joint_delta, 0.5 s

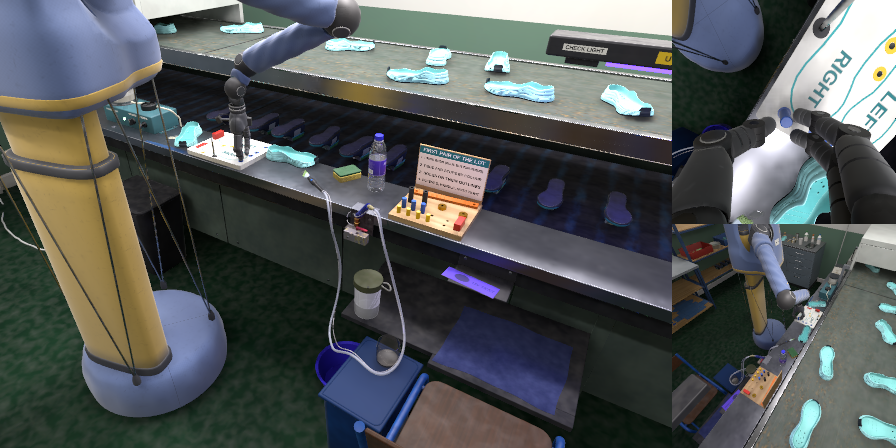R joints 64 52 -111 123 -56 -38 136, 455 -240 809, 7 5 -100, 96 26 8, 20, tips 0 -22 176, 15 21 179, -15 19 178. Torso joints 914. Base. Camera -1011 -1080 1562, 80 24 -55, 30 -96 1

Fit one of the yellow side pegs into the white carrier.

R520573507553481512505501t500500500i500500500m500501500 B500500500
